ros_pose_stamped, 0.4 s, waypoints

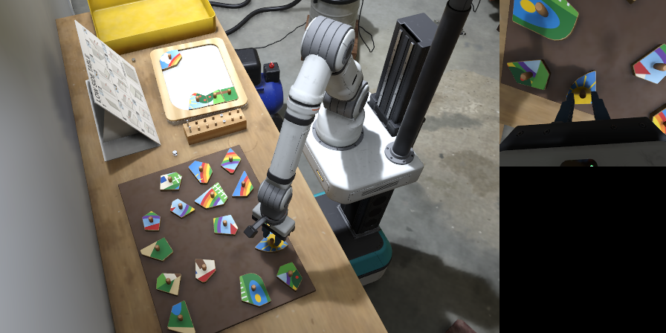R 392 266 916, 0 0 -100, 51 -86 0, 30. Base. Camera 652 827 2078, -20 -56 -80, -94 34 -1
pose: {position: {x: 0.3924, y: 0.2662, z: 0.9156}, orientation: {x: -0.965, y: -0.263, z: -0.001, w: 0.000}}
gripper: {position: 0.0305}
base: {forward: 0.0000, left: 0.0000, turn_left: 0.000}

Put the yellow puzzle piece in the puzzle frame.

pose: {position: {x: 0.3932, y: 0.2662, z: 0.8990}, orientation: {x: -0.965, y: -0.263, z: 0.001, w: 0.002}}
